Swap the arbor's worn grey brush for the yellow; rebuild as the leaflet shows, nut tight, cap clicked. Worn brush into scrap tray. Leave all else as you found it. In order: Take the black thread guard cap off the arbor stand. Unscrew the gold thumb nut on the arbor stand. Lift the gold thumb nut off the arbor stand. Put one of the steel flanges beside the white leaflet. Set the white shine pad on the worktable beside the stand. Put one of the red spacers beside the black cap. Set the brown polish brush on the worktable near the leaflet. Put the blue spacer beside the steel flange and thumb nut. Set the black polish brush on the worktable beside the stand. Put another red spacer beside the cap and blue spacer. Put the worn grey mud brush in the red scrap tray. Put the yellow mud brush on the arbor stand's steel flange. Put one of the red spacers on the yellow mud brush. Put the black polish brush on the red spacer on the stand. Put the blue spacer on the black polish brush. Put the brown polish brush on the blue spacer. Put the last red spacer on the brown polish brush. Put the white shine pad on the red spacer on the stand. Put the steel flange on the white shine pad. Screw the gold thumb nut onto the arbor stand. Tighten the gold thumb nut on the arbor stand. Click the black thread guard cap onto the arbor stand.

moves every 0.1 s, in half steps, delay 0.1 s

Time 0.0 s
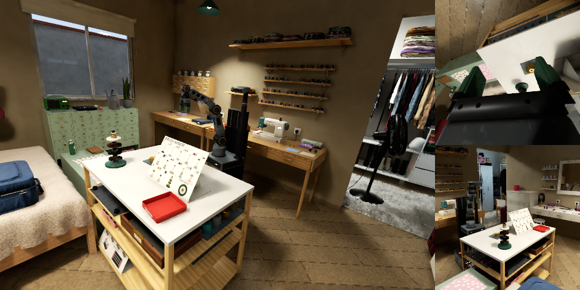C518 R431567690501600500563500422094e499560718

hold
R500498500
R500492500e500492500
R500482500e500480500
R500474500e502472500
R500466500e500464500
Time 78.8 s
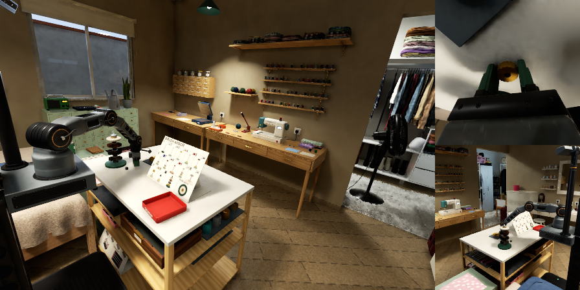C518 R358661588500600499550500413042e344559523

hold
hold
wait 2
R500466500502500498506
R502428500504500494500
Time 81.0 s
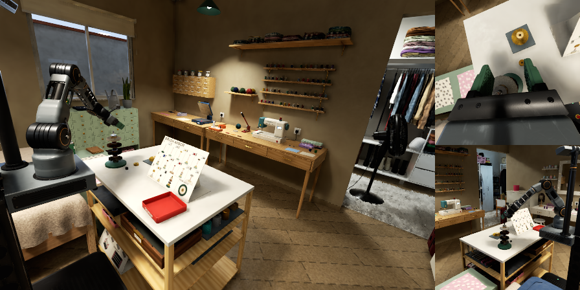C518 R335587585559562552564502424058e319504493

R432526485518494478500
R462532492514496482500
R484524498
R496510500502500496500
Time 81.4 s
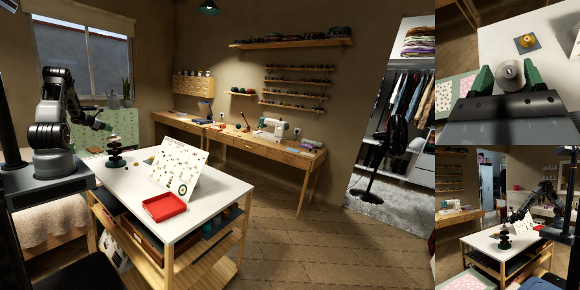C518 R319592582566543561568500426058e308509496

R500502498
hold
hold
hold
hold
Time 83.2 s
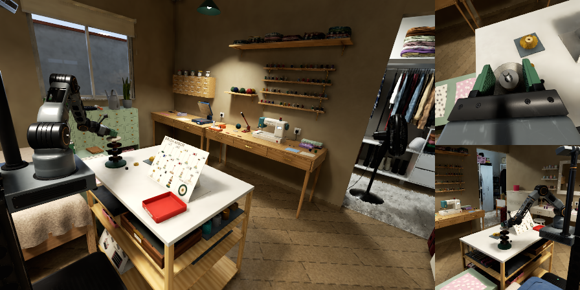C518 R325601587567541562568500426049e309516504

hold
hold
hold
hold
R500472500
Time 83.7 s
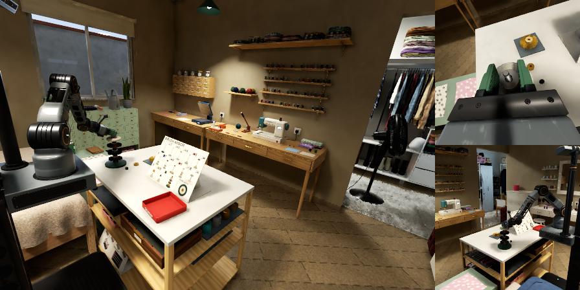C518 R325601587567541562568500426036e309516504

R500444500
R500438498
R500450500
R500472500
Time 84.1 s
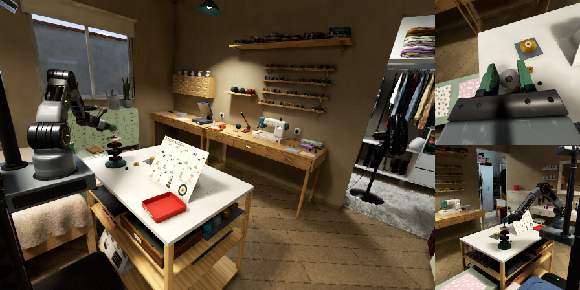C518 R325591587567541562568500426036e311511499

R500490500
hold
hold
R532498492500502500500
R564498483
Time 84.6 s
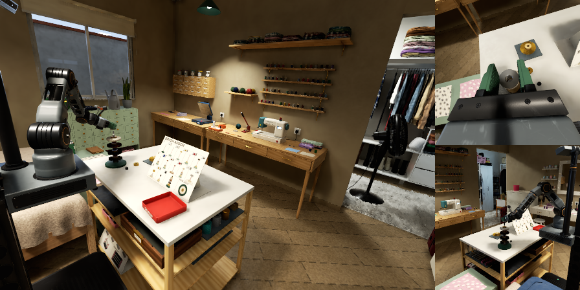C518 R325588587567541562568500426036e311510498

R584510479500504500500
R592528477500506500500
R590546477500506500500
R582558477500506500500
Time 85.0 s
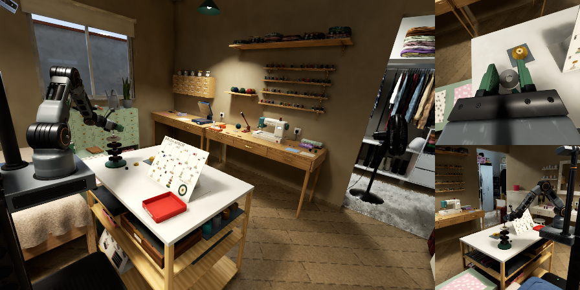C518 R342591583569541560565500424036e319508497

R574570479500506500500
R568576483500506500500
R568578483500504500500
R568578483500504500500
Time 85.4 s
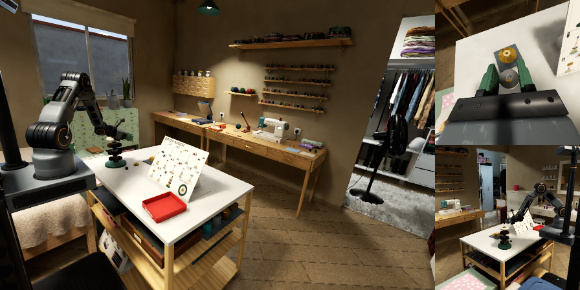C518 R359606578571541556562500422036e326514504

R566578483500506500500
R564578483
R566578481500504500500
R566578481500506500500
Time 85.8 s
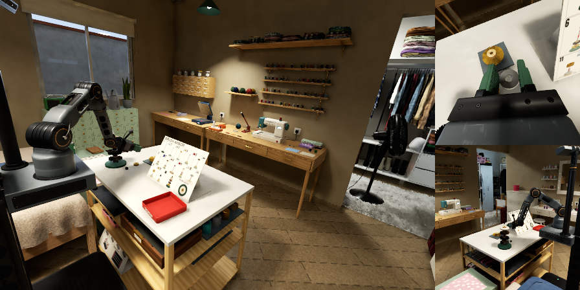C518 R374624574573541554559500420036e334525513

R562580483
R556582485500504500500
R540584489
R522582494
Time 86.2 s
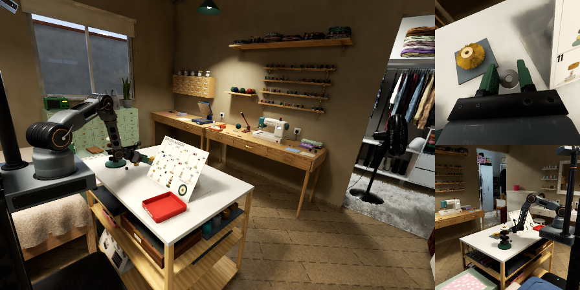C518 R388642570575541551556500417036e344541519

R508562498
R500538500
R498516500
hold
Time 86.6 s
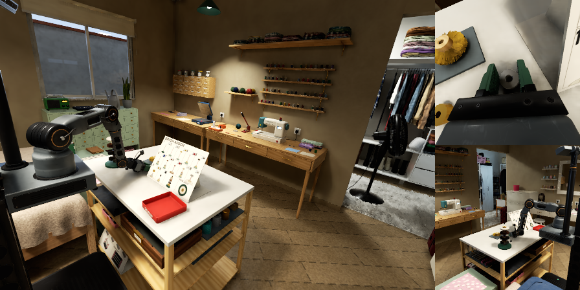C518 R391656570576541551556500417036e347554522

hold
R500504498500500500518
hold
hold
hold
